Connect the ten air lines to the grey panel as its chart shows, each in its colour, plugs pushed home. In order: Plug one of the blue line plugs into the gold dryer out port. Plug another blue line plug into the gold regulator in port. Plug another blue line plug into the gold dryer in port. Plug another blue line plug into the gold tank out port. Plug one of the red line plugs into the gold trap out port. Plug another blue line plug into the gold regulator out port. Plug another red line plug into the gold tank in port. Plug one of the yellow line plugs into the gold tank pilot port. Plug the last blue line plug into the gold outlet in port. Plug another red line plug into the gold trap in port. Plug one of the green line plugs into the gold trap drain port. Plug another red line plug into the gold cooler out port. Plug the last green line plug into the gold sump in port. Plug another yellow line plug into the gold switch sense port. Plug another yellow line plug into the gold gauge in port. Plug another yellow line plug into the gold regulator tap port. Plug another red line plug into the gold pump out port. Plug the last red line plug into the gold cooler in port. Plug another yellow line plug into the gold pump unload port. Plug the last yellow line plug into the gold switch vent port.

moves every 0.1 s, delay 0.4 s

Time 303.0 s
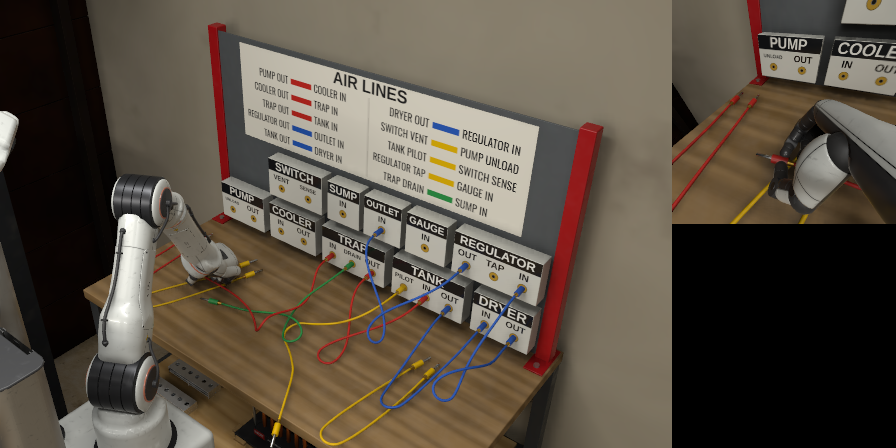C532 R405812678455584531559502581001t526545654i527574656m509562593r486558583l470558575e407681563

R509471500501506501500t501517493i503486492m500501499r499502499
R516460501499511502500
R522464503496514502500
R524471504494515503500
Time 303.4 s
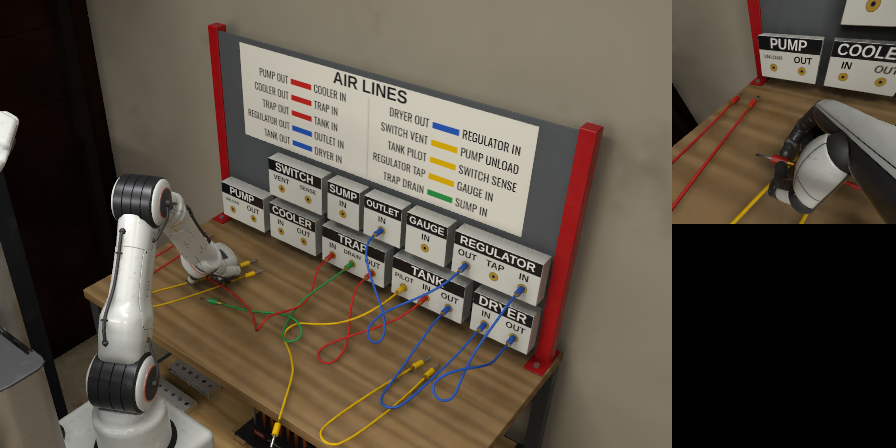C532 R405811678456584532559501581002t525546654i527575656m509563590r486559581l469559573e406680563

R525476503493516503500
R530477503492520502500
R535480503492524501500
R535483501493526501500
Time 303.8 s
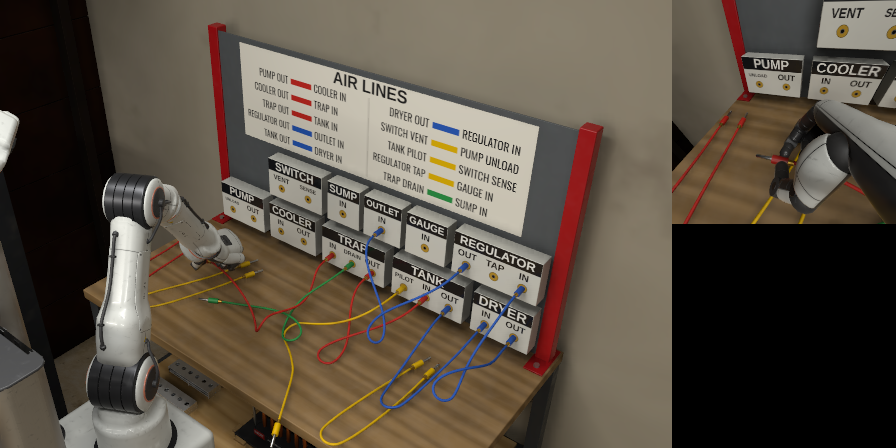C532 R411799679458583537568502573002t525546654i526575657m509564589r485561580l469559573e405675554

R533488499493526500500
R531493497493526498500
R530497496493526497500
R529501494494526496500
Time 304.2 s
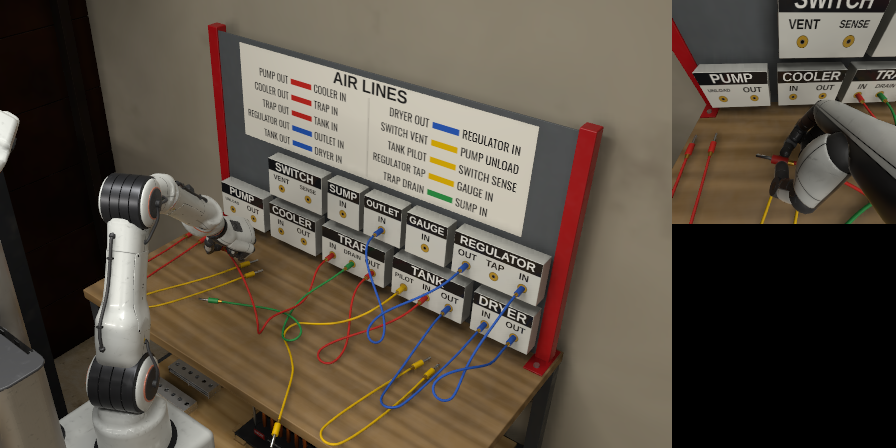C532 R425789681465585539587514547002t525546654i526575657m509564589r485561580l469559573e404674552

R528504493495526496500
R527507493496527495500
R528509494497527493500
R528511495498526492500
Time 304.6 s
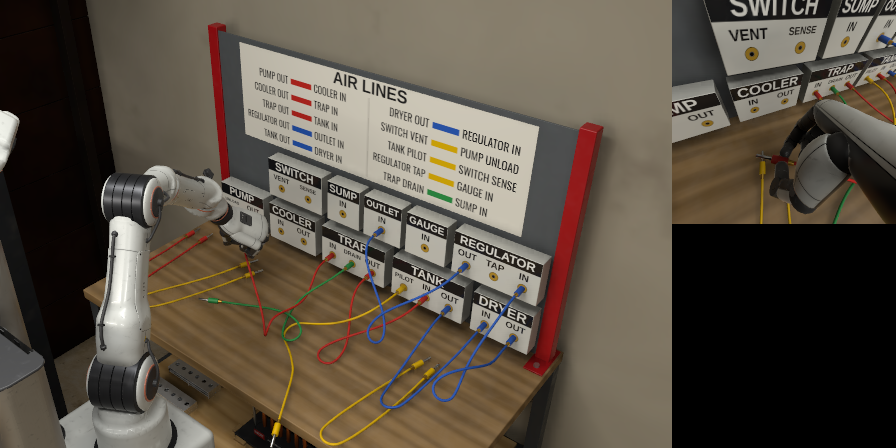C532 R439786680481590540598517509002t525546654i526575657m509564589r485561580l469559573e404676556

R529513498499526492500
R530514506502525491500
R528514514504523491500
R521510517504516493500
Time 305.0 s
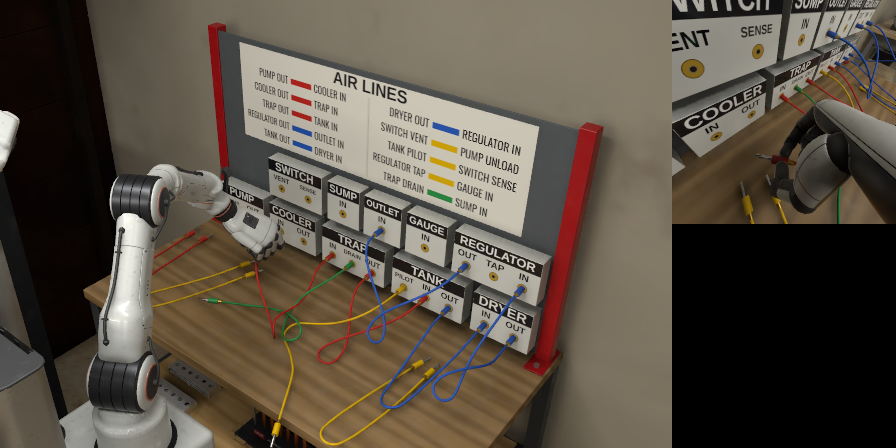C532 R452789678503592538595510470002t525546654i527575657m509564589r485561580l469559573e405683566

R513506515504509496500
R506501508
hold
hold
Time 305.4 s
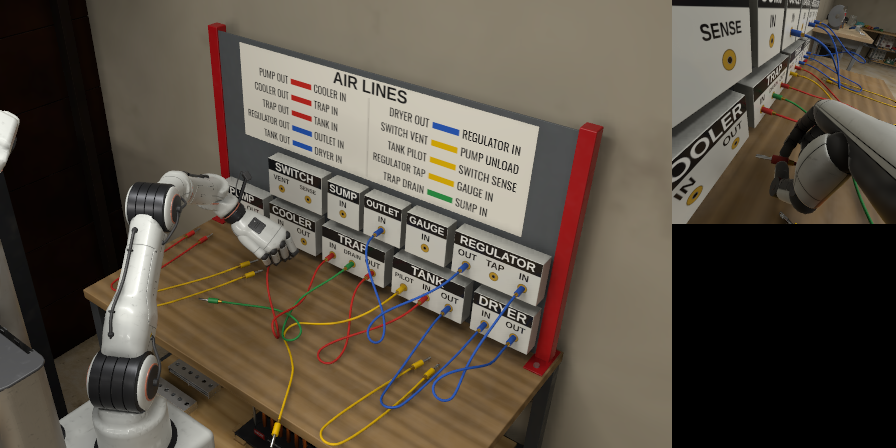C532 R464794679524591535581501441002t525546654i527575657m509564589r485561580l469559573e407696581

R500499499
hold
hold
R502498502500501499500
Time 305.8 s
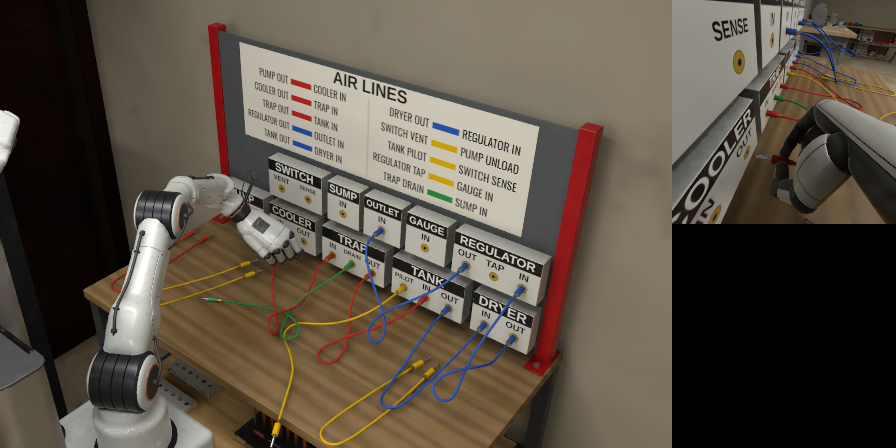C532 R470797685532588535573500432002t524546655i527575657m509564589r485561580l469559573e408703587

R504498505501502499500
R504499506501502500500
R505499505501502499500
R505499504501502499500
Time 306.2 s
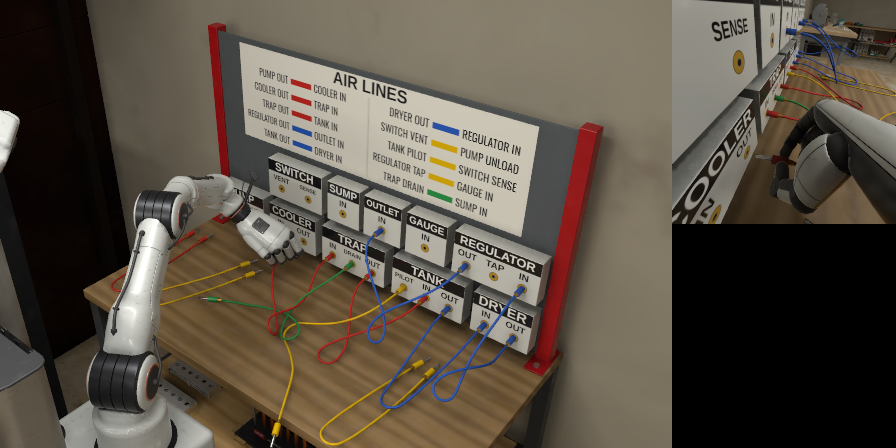C532 R470797685533588535573500432002t524546655i527575657m509564589r485561580l469559573e408703586

R504498503
R503498502
R501499500
hold
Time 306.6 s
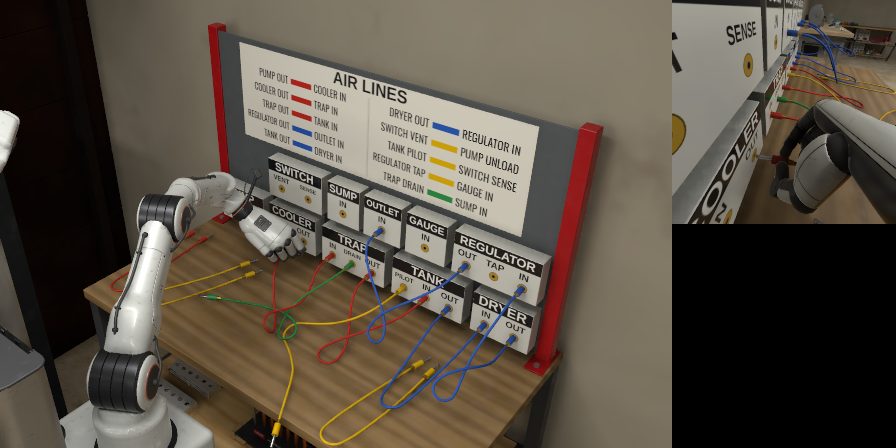C532 R472796688535587535571500430002t524546655i527575657m509564589r485561580l469559573e409707589

hold
hold
hold
R501498501
R502499504
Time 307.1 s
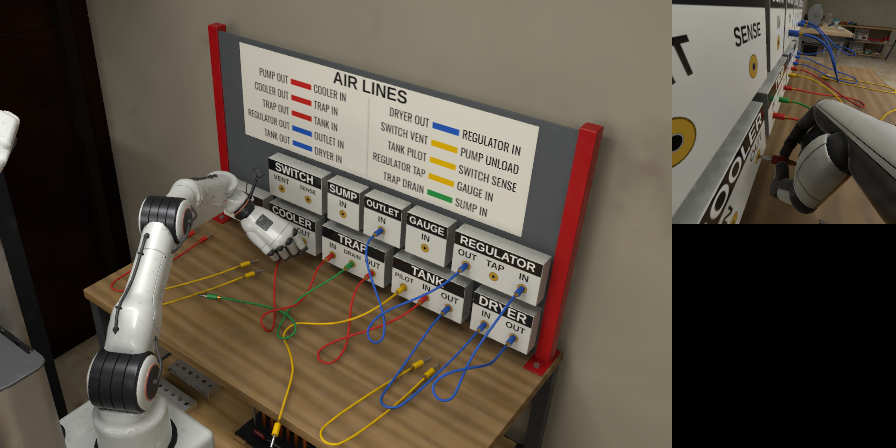C532 R473797689535587535571500429002t524546655i527575657m509564589r485561580l469559573e409708590

R504499505
R505500504
hold
R503500501
hold
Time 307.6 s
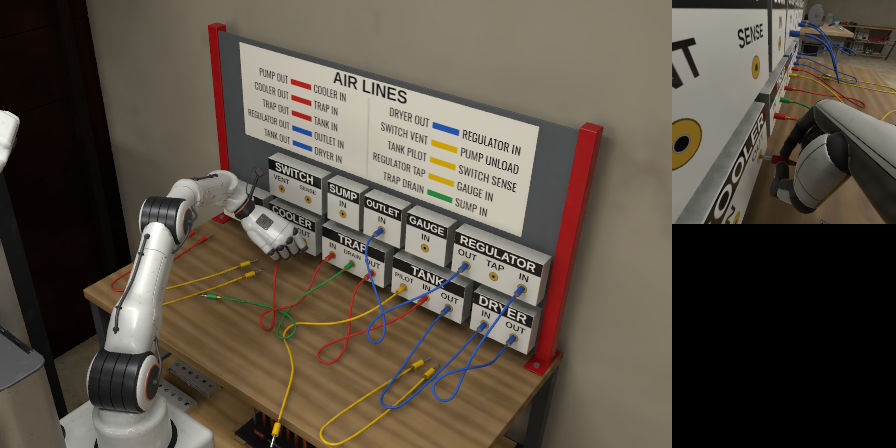C532 R473796690535587535571500429002t524547655i527575657m509564589r485561580l469559573e409709591

hold
hold
Rt503519492i503483490
Rt504521491i504482489
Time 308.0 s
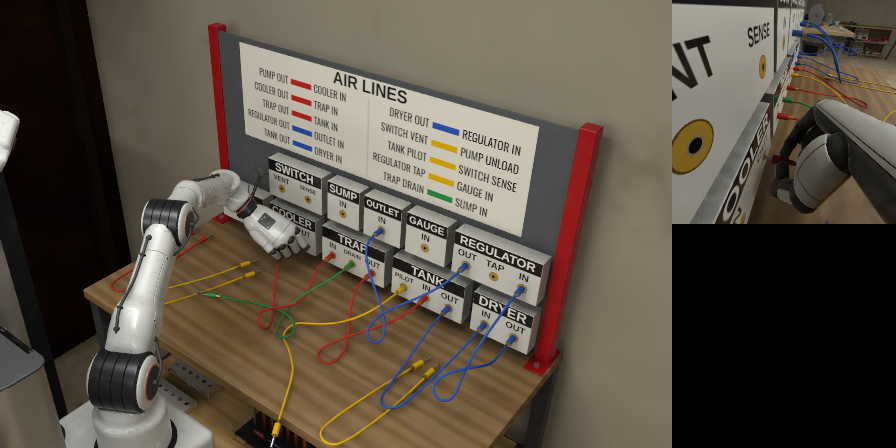C532 R474797691535587535571500429002t524547655i527575657m509564589r485561580l469559573e410711592

R502498501t504521490i504481488
R503497503i503481488
R505498504t504521490
R506499506
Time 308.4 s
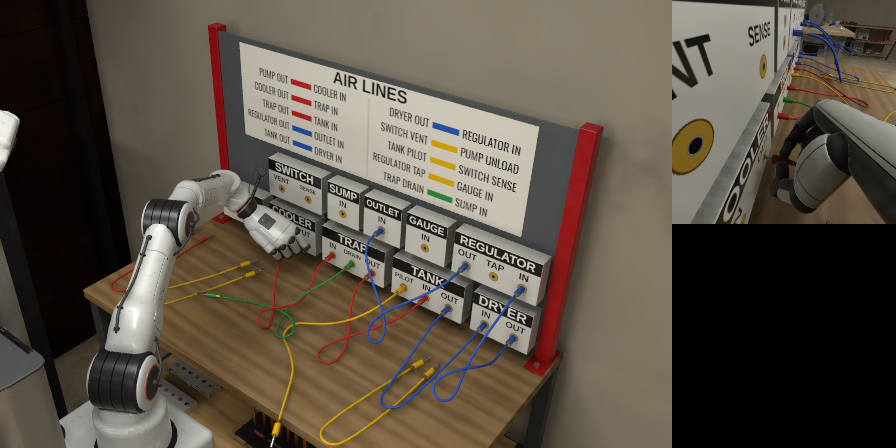C532 R475797691535587535571500429002t524547655i527575657m509564589r485561580l469559573e410711592

R507499507
R507498508
R507498508
R506499507
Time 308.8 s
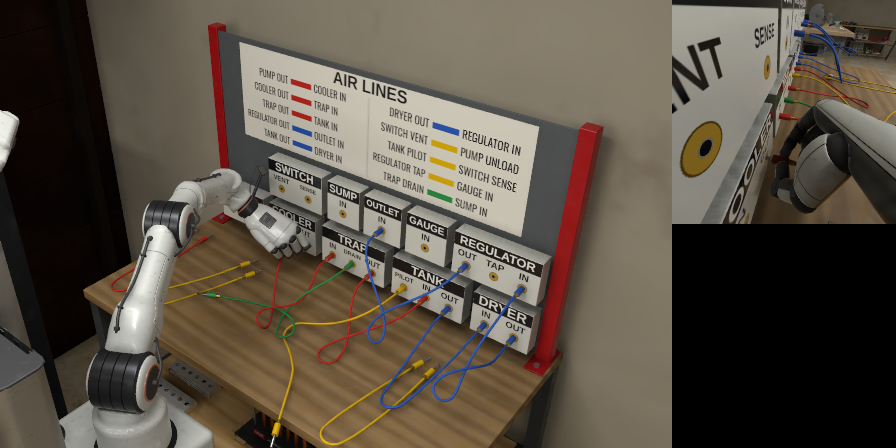C532 R475797692535587535571500429001t524547655i527575657m509564589r485561580l469559573e410712592

R505499505t504521490r500501499
hold
hold
hold
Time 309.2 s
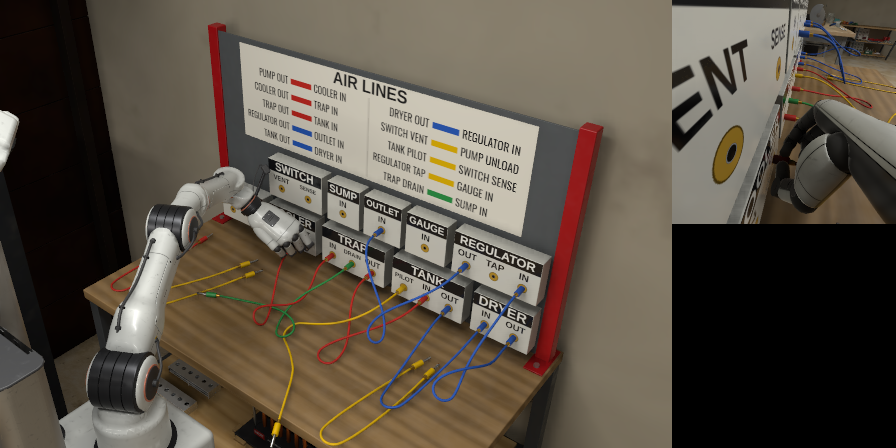C532 R477797695535587535570500429001t523548654i527575657m509564589r485561580l469559573e411716594

R503499502t504516493i503485491
R501499500t502505498i501494497
R501499499t500499500i501500500
Rt500499500i500501500
Rt500498500i500502500
Rt501498500i500502500
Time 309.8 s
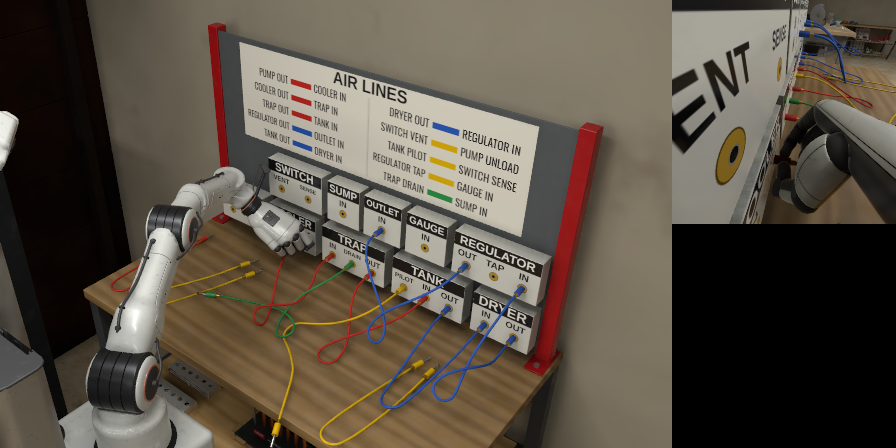C532 R477797695535586536571500429001t521548654i526575657m509564589r486561580l469559572e411716594

Rt501494501i499507500m500499503r500499502l500499502
Rt502493500i498513499m500499508r500500505l501497504
Rt502496500i498510500m500499508r500499506l501497508
Rt502501500i499505500m499500509r500495506l501499505
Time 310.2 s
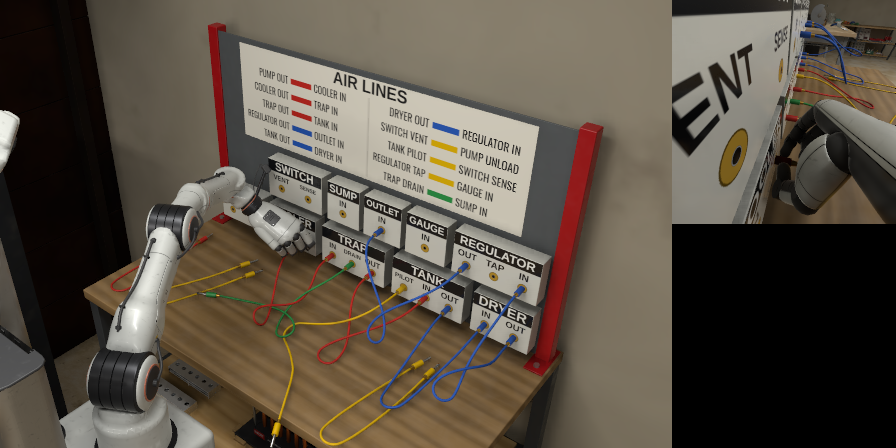C532 R478796695535587536571500429004t521546654i526577657m509564589r486561580l469559572e412716594

R499498498t501502500i500502500m499499508r500496506l500500503
R495493493499499500500t500495501i499507500m500500503r500498506l501500502
R489487487498498500500t500495500i499507500m500500503r500501505l501500502
R485484483496493500500m500500503r500500503l501500502
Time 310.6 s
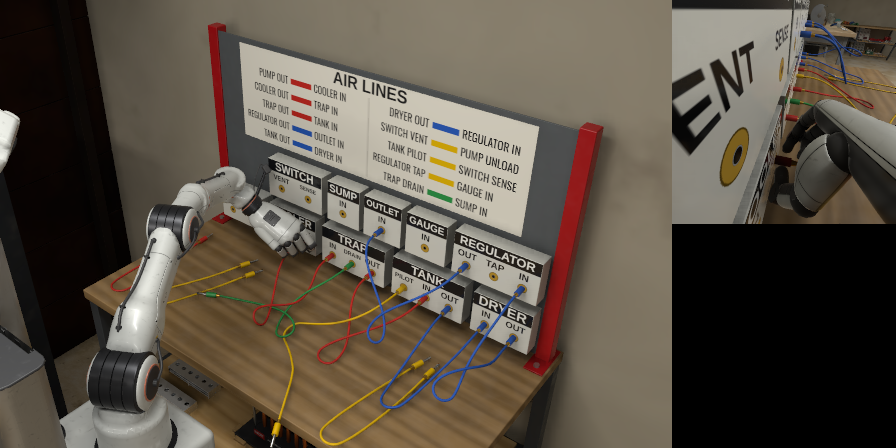C532 R478797695535587535571500429014t523540655i525587656m509563595r486561583l469557576e412716594

R484486481494486499500r500500502l500500503
R485489482494483499500
R484491484494483499500
R484493485494483499500
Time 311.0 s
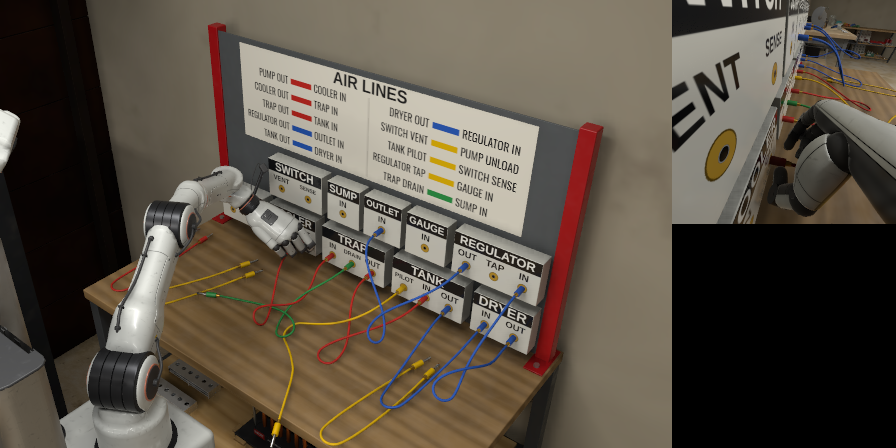C532 R475794693535587535572499431021t524537655i524595657m509562602r486557592l470556581e410711592

R485494485495483500500
R486495485496482500500
R486496486497482500500
R485498486497482500500
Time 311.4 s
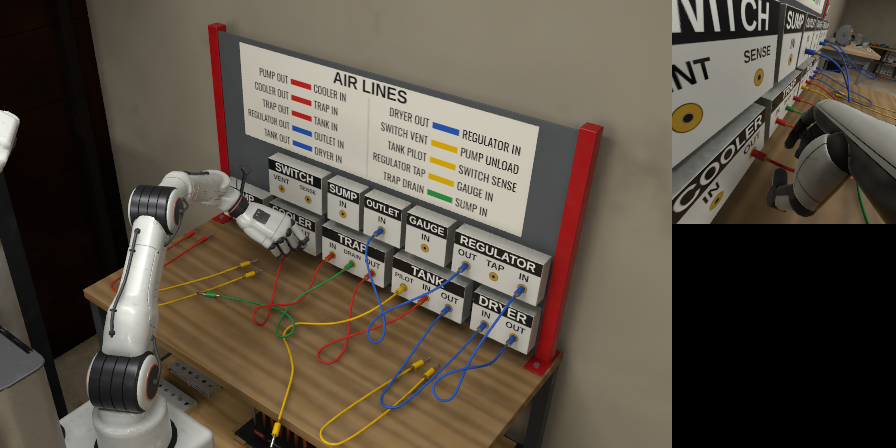C532 R468790685528590535586492450023t524536655i524597657m509562605r486557594l469556584e407696581

R485498486497482501500
R485498486498482501500
R485499486498482501500
R484500486498482502500
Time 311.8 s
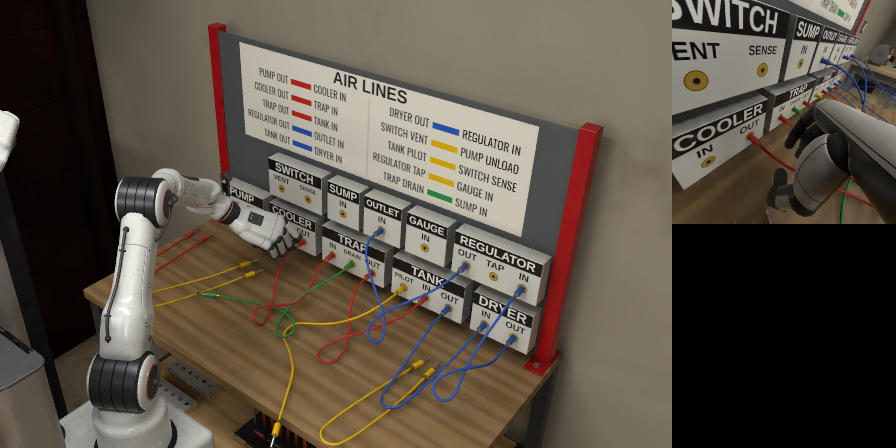C532 R461788680519591535596489476023t524536655i524597657m509562605r486557594l469556584e405685570

R484500486499481502500
R484500486500481502500
R484501486500482503500
R484501486500482503500
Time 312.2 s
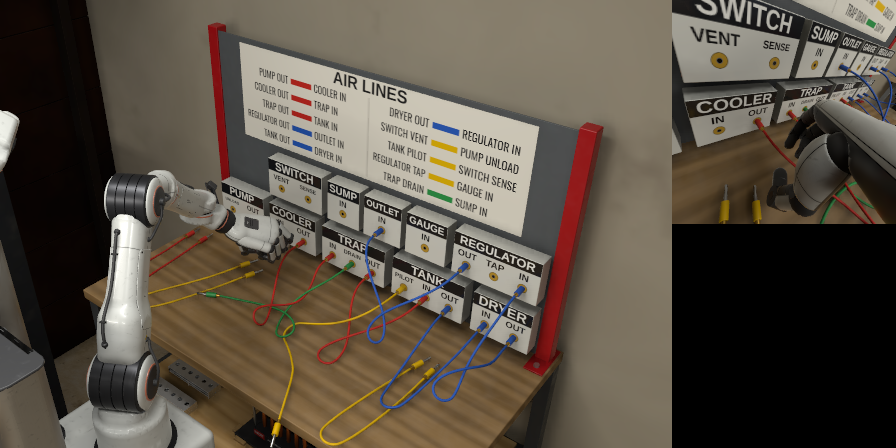C532 R454788675510593536599489500023t524536655i524597657m509562605r486557594l469556584e404678559

R483502486500481503500
R483502486501481503500
R483503486501482503500
R484503487501482504500
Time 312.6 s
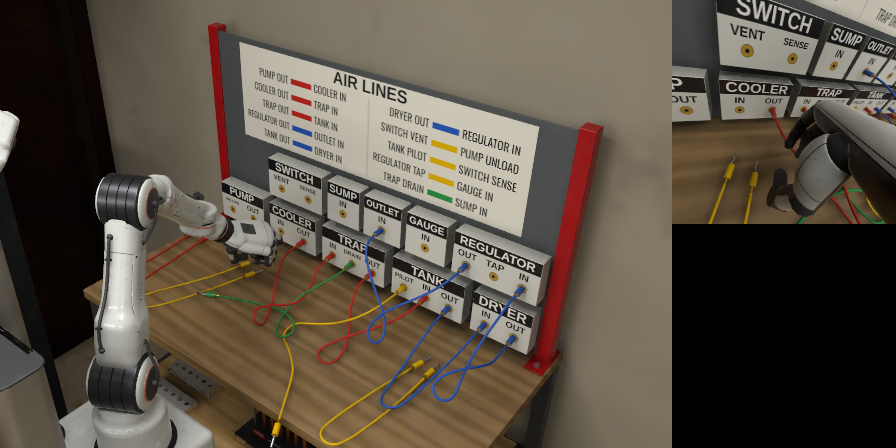C532 R446789669496593535594492532023t524536655i524597657m509562605r486557594l469556584e404673548

R484504487501481504500
R485505488501482504500
R484505488502482504500
R484506488502482505500
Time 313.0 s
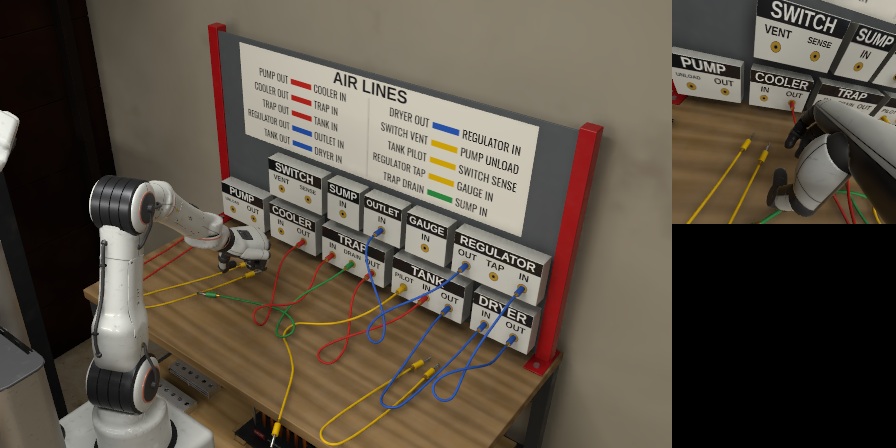C532 R438790664485593533584494554023t524536655i524597657m509562605r486557594l469556584e404670540

R485506489501482505500
R487508490501482506500
R488509491502482506500
R489511492502482506500
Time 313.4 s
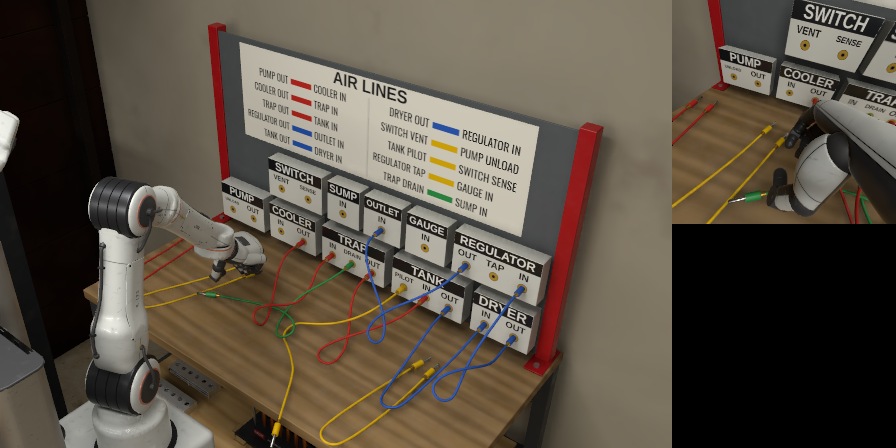C532 R429792658470591528563497578023t524536655i524597657m509562605r486557594l469556584e405669537

R490512494502483506500
R494513496501486506500
R497513497500490505500
R500508499500495503500
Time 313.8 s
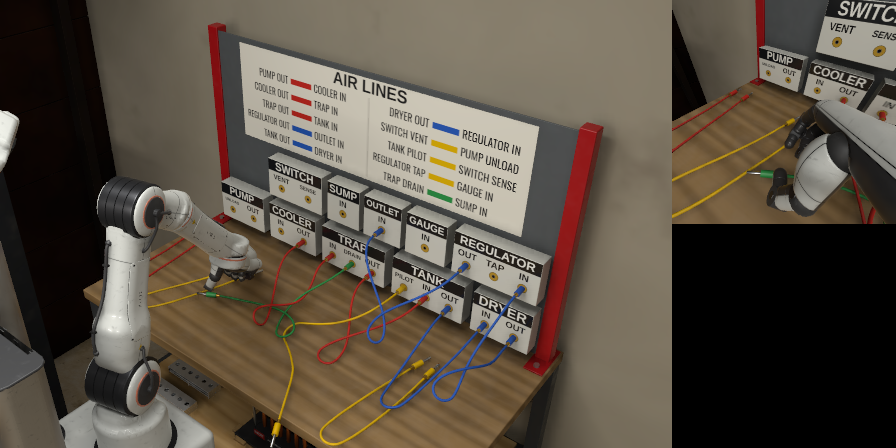C532 R422795653458589520543499590023t524536655i524597657m509562605r486557594l469556584e409670540

hold
hold
R500499499
R500500499t500503500i500498500
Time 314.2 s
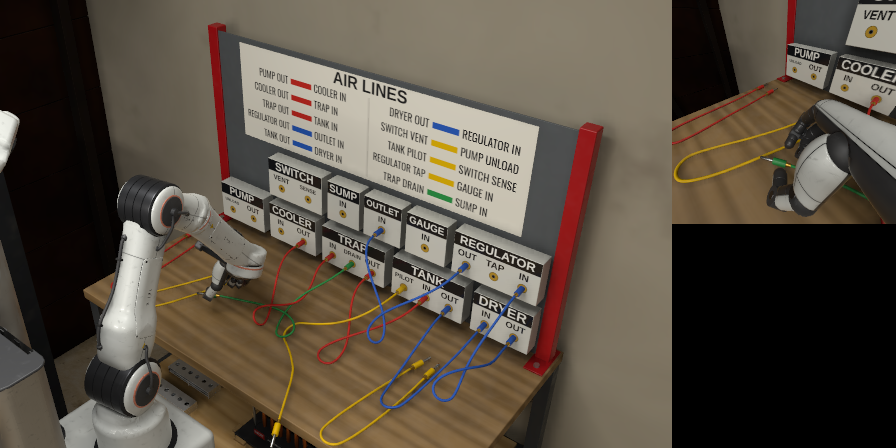C532 R417801650447584510519500598023t524536655i524597657m509562605r486557594l469556584e416674548

R499505504500501500500t501506500i501495500
R498512510500503500500i501495500
R498516510i500495500
R498516505500502500500t500501500i500495500
